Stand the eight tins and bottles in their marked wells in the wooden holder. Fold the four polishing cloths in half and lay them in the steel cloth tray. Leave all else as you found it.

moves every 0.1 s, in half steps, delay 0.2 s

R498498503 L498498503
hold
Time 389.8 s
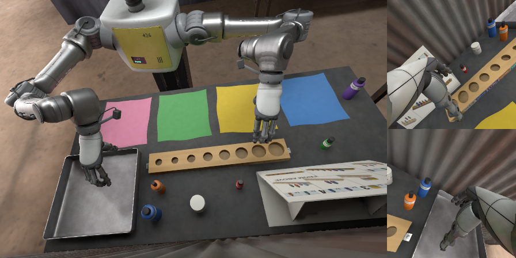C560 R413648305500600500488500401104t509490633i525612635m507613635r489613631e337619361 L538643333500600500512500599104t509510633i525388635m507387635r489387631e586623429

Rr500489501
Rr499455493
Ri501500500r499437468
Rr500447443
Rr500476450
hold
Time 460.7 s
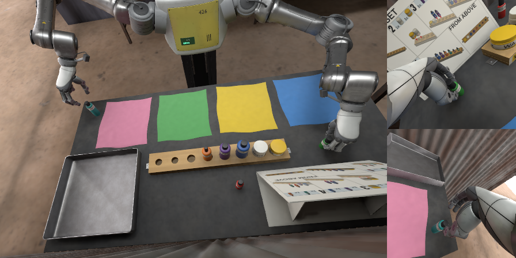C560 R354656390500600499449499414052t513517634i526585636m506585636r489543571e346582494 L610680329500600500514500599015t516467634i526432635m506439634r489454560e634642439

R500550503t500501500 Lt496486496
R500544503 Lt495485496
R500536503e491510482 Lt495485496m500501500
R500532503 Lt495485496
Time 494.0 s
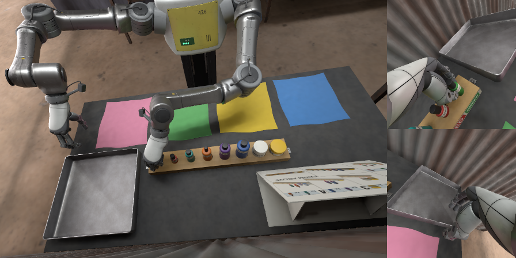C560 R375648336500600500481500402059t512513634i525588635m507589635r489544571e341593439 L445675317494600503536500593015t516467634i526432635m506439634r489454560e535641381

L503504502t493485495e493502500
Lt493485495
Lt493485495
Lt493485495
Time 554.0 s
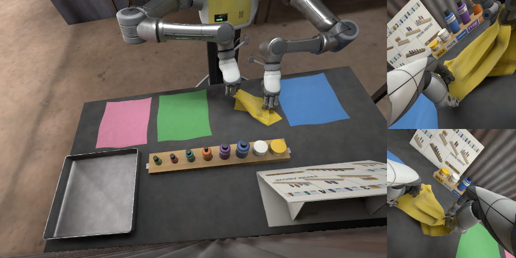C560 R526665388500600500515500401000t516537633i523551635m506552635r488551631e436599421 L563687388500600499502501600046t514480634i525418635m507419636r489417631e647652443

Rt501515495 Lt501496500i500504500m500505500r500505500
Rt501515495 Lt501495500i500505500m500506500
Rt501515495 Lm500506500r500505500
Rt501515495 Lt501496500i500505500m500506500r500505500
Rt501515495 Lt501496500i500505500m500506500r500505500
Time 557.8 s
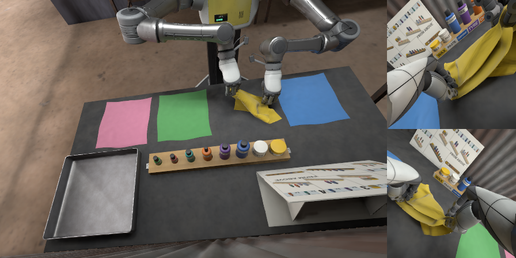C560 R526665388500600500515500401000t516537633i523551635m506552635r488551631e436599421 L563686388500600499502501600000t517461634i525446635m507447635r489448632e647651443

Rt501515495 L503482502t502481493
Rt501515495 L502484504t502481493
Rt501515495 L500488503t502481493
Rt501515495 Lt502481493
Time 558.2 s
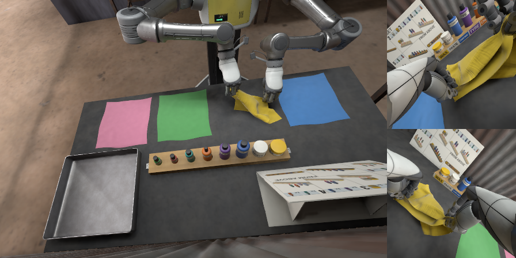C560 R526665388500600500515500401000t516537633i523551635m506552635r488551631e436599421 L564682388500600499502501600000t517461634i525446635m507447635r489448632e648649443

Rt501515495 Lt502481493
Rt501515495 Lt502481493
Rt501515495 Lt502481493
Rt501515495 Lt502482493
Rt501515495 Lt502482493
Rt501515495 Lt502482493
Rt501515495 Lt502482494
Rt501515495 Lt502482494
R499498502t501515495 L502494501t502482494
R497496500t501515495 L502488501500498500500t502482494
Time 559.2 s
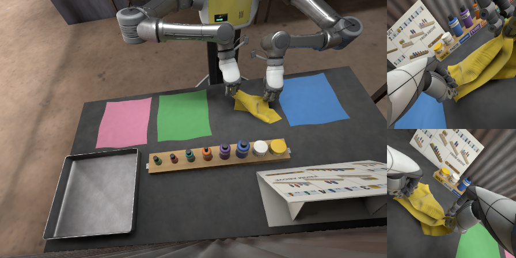C560 R526665388500600500515500401000t516537633i523551635m506552635r488551631e436599421 L564681388500600499502501600000t517460634i525446635m507447635r489448632e648648443

R494496498500502500500t501515495 L502482501t502482494
R493494495500504500500t501515495 L503476500500496500500t502482494
R492494494500504500500t501515495 L506468499t502482494
R492494494499506502500t501515495 L506464499501496498500t502482493
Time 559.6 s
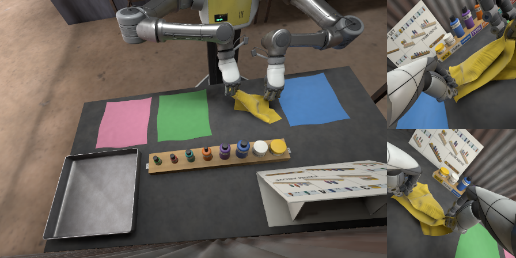C560 R525664387500600500514500401000t516537633i523551635m506552635r488551631e435598421 L565678388500600499501501600000t517460634i525446635m507447636r489448632e648647442

R491494496t501515495 L507462500501494498500t502482493m499507497e501470491
R489492495500504500500t501515495 L507462497500494500500t502482493
R489492495498506499500t501515495 L507462497500496500500t502482494
R492492494t501515495 L506462499501496498500t502482494
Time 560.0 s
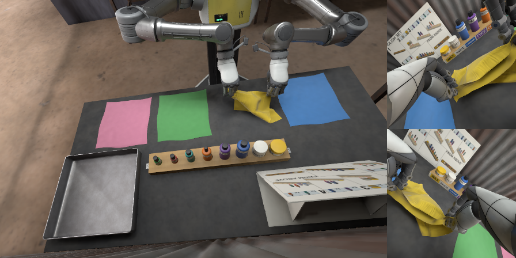C560 R523663385499600500511500401000t516537633i523551635m506552635r488551631e435598421 L566671387500600500497500600000t517460634i525446635m507447636r489448632e648642441

R495486494500504500500t501515495 L505460496501496498500t502482494
R494478491t501515495 L505460493500496500500t502482493i498510496
R497468491500502500500t501515495 L503458492t502482493
R498462489t501515495 L501456491t502482493
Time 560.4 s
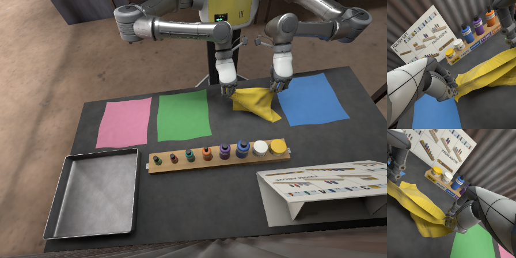C560 R521661383500600500507500400000t516537633i523551635m506552635r488551631e434597422 L568663386500600500494500600000t517460634i525446635m507447636r489448632e648637439

R500458490t501515495 L501454488t502482493
R501456488t501515495 L501456488t502482493
R501456488t501515495 L501454488t502482494
R499456487t501515495 L500454490t502482494
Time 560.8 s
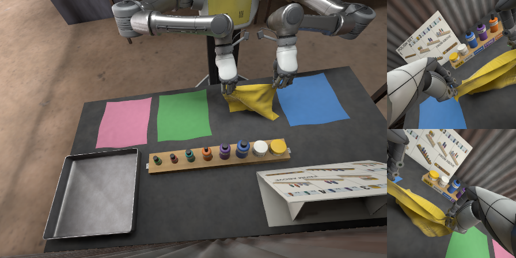C560 R521653381500600500507500400000t516537633i523551635m506552635r488551631e434593423 L568654383500600500493500600000t517459634i526446635m507447636r489448632e647632437

R501456488t501515495 L500454490t502482494e491470491
R501456488t501515495e504492501 L501454488t502482493e497454498
R500456490t501515495e506492502 L501454488t502482493e501444498
R500456490t501515495e504496501 L501456488t502482493e497454498
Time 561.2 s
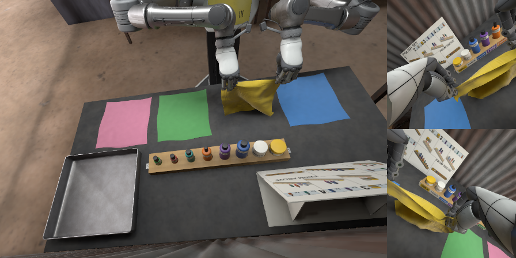C560 R521644377500600500507500400000t516537633i523551635m506552635r488551631e434589424 L568644381500600500493500600000t517459634i526446635m507447636r489448632e645625436

R501454488t501515495e509484501 L501454488t502482493
R501458488t501515495 L501454488t502482493
R501456488t501515495 L501454491t502482493
R501456488t501515495 L501456491t502482493
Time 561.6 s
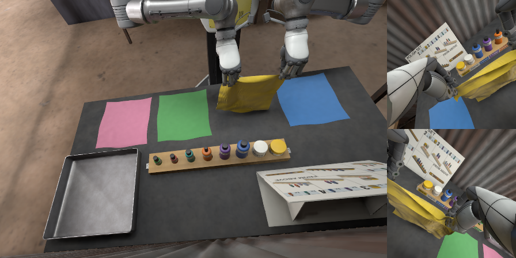C560 R521636375500600500507500400000t516537633i523551635m506552635r488551631e435586424 L568636378500600500493500600000t517459634i526446635m507447636r489448632e645615435

R500462490t501515495 L500460490t502482493
R500466493t501515495 L499466492t502482493
R501476496t501515495 L499474494t502482493
R500484497t501515495 L501484498t502482493
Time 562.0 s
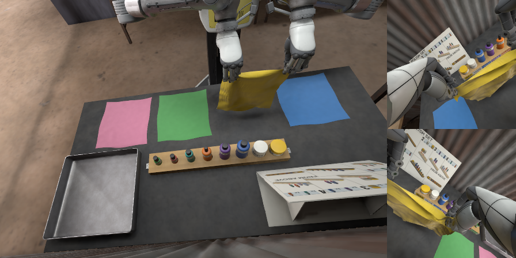C560 R522626372500600500507500400000t516537633i523551635m506552635r488551631e437583425 L568626375500600500493500600000t517459634i526446635m507447636r489448632e643610434

Rt501515495 L502492501t502482493
Rt501515495 Lt502482493
Rt501515495 Lt502482493
Rt501515495 Lt502482493
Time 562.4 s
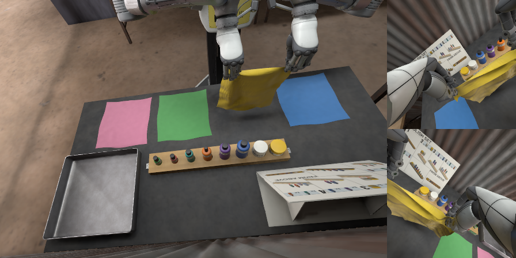C560 R522623371500600500507500400000t516537633i523551635m506552635r488551631e438581425 L569623374500600500493500600000t517459634i526446635m507447636r489448632e642608434

Rt501515495 Lt502482493
Rt501515495 Lt502482493
Rt501515495 Lt502482494
Rt501515495 Lt502482494
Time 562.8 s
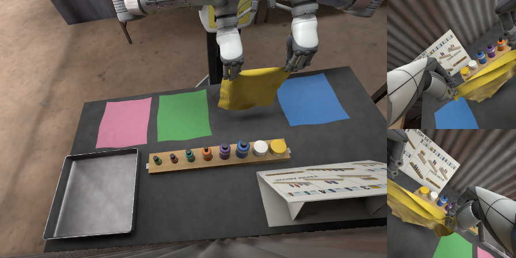C560 R522623371500600500507500400000t516537633i523551635m506552635r488551631e438581425 L569623374500600500493500600000t517459634i526446635m507447636r489448632e642608434

Rt501515495 Lt502482493
Rt501515495 L499498502t502482493
Rt501515495 Lt502482493
Rt501515495 Lt502482493
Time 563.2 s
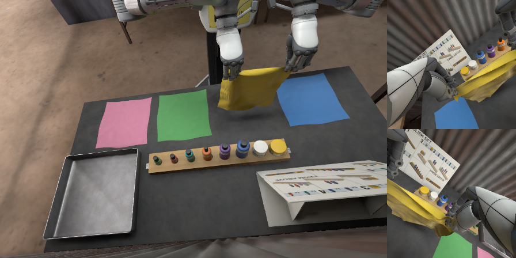C560 R522623371500600500507500400000t516537633i523551635m506552635r488551631e438581425 L569623374500600500493500600000t517459634i526446635m507447636r489448632e642608434

Rt501515495 Lt502482493
Rt501515495 Lt502482493
Rt501515495 L499498502t502482493
R501502496t501515495 L500500497t502482493
R499506487t501515495 L499500487t502482493
R500512476t501515495 L500502476t502482493
R501518464t501515495 L500504466t502482493
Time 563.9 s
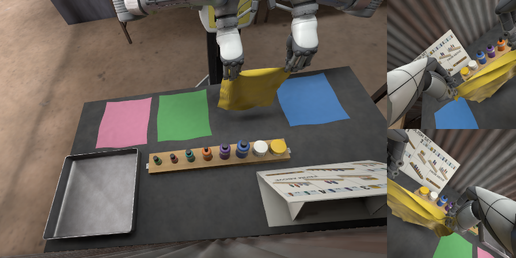C560 R522624370500600500507500400000t516537633i523551635m506552635r488551631e438582425 L569623374500600500493500600000t517459634i526446635m507447636r489448632e642608433

R501524457t501515495 L499506456t502482493
R502524452t501515495 L500504451t502482494
R503526451t501515495 L498504450t502482494
R503526451t501515495 L500504451t502482493
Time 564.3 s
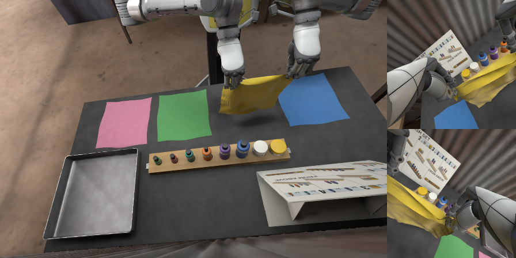C560 R522628363500600500507500400000t516537633i523551635m506552635r488551631e440585423 L569625366500600501493499600000t517459634i526446635m507447636r489448632e639609432

R502524452t501515495 L500504451t502482493
R502526452t501515495 L499506453t502482493
R500528458t501515495 L499508460t502482493
R499528470t501515495 L499514470t502482493
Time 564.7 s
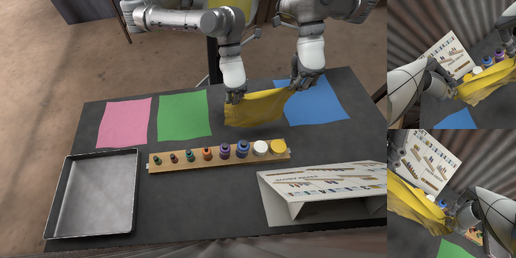C560 R523633351500600501507501400000t516537633i523551635m506552635r488551631e444589420 L569626354500600501493499600000t517459634i526446635m507447636r489448632e634609429

R500528486t501515495 L500518486t502482493
R502530501t501515495 L500524500t502482493
R500530514t501515495 L500528514t502482493e508514503
R497528522t501515495 L498530523t502482493
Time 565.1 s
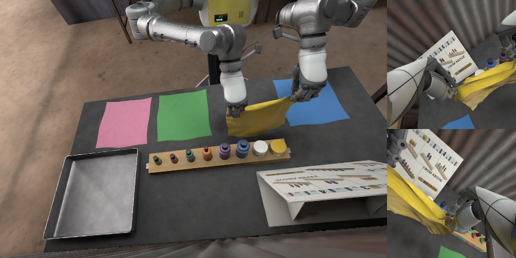C560 R523640344500600500507500400000t516537633i523551635m506552635r488551631e447594417 L568629347500600501493499600000t517459634i526446635m507447636r489448632e630611427

R497528529t501515495 L498530530t502482493
R497526532t501515495 L499530533t502482493
R498528535t501515495 L498532535t502482493
R498526535t501515495 L496530537t502482493
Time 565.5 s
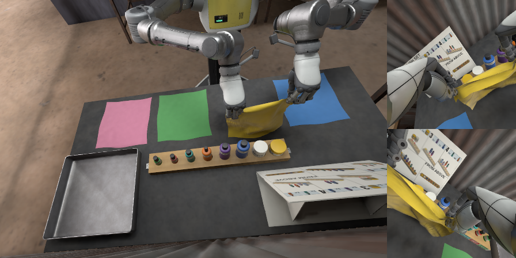C560 R522647348500600500507500400000t516537633i523551635m506552635r488551631e445597418 L568636351500600500493500600000t517459634i526446635m507447636r489448632e634615428

R498526535t501515495 L497530539t502482493
R498526535t501515495 L497530539t502482493
R498526535t501515495 L497532539t502482493
R498526535t501515495 L497532539t502482493
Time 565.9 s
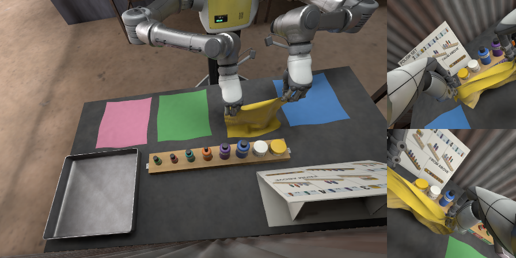C560 R522653355500600499507499400000t516537633i523551635m506552635r488551631e441598419 L567643359500600500493500600000t517459634i526446635m507447636r489448632e638619431

R496526537t501515495 L498530538t502482493
R496524537t501515495 L498530538t502482493
R498526535t501515495 L496530537t502482493
R498526535t501515495 L496530537t502482493
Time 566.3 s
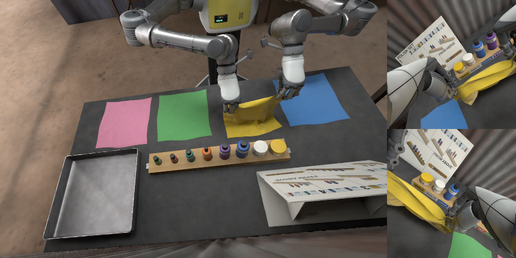C560 R521659362500600499507499400000t516537633i523551635m506552635r488551631e438600420 L567650367500600500493500600000t517459634i526446635m507447636r489448632e642624433

R498526535t501515495 L497530539t502482493
R496526537t501515495 L497532539t502482493
R498526535t501515495 L497532539t502482493
R498526535t501515495 L497532539t502482493e508518510
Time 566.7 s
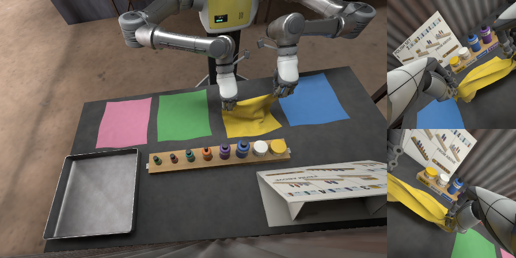C560 R521665369500600500507500400000t516537633i523551635m506552635r488551631e436602420 L567657374500600500493500600000t517459634i526446635m507447636r489448632e644629435

R498526535t501515495 L496530537t502482493e506516509
R498526535t501515495 L496530537t502482493e506520509
R498526538t501515495 L498532538t502482493e506524509
R498524535t501515495 L498530538t502482493e508522510
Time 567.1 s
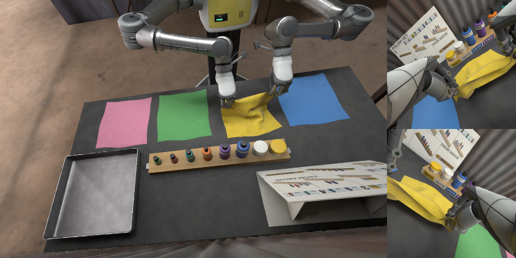C560 R520671377500600499507499400000t516537633i523551635m506552635r488551631e434603420 L566664382500600500493500600000t517459634i526446635m507447636r489448632e647633438

R498526535t501515495 L497530539t502482493
R498526535t501515495 L497530539t502482493
R499524533t501515495 L496530537t502482493
R497520529t501515495 L498528535t502482493
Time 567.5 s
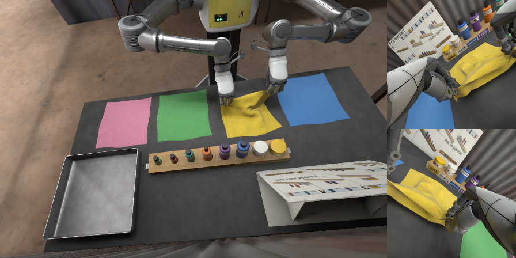C560 R520677384500600500507500400000t516537633i523551635m506552635r488551631e434606420 L565671390500600500493500600000t517459634i526446635m507447636r489448632e648638440

R497518525t501515495 L497526532t502482493
R498514520t501515495 L497524529t502482494
R499510516t501515495 L497522529t502482494
R500508514t501515495 L498520528t502482493
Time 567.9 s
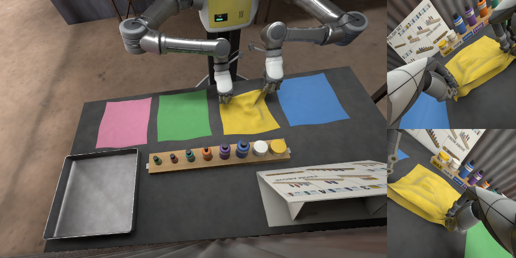C560 R520682389500600500507500400000t516537633i523551635m506552635r488551631e433609420 L565677397500600500493500600000t517459634i526446635m507447636r489448632e649643442

R501508513t501515495 L498520528t502482493
R499508512t501515495 L498518528t502482493
R498506510t501515495 L498516523t502482493
R498506510t501515495 L498514520t502482493
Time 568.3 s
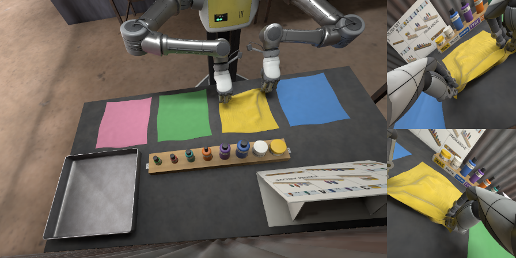C560 R520685393500600500507500400000t516537633i523551635m506552635r488551631e434610420 L565683403500600500493500600000t517459634i526446635m507447636r489448632e649647444

R499504509t501515495 L497510515t502482493
Rt501514495 L499506509t502482493
Rt501514495 Lt502482493
Rt501514495 Lt502482493
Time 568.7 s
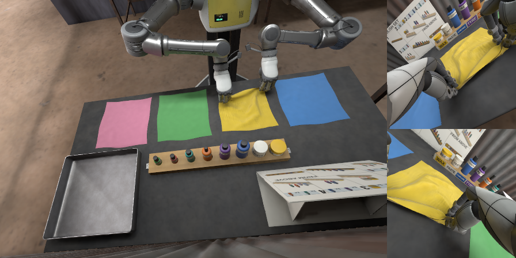C560 R519686395500600500507500400000t516537633i523551635m506552635r488551631e434611420 L564686407500600500493500600000t517459634i526446635m507447636r489448632e649650445

Rt501515495 Lt502482493
Rt501515495 Lt502482493
Rt501515495 Lt502482493
Rt501515495 Lt502482493
R500494503t501515495 L500494503t502482493
R500490503t501515495 L500488503t502482493
R499482502t501515495 L499482502t502482493e500484493
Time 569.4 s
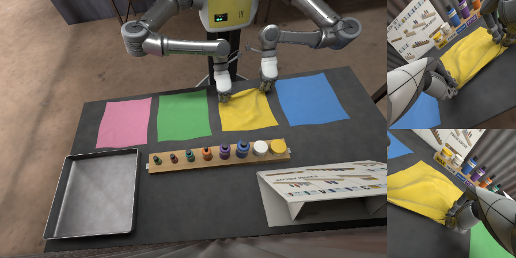C560 R519686395500600500507500400000t516537633i523551635m506552635r488551631e434611420 L564686408500600500493500600000t517459634i526446635m507447636r489448632e649651445

R499476502t501515495 L499476502t502482493e503478492
R500472503t501515495 L500472500t502482493
R500472503t501515495 L500474500t502482494
R499478502t501515495 L500476497t502482494
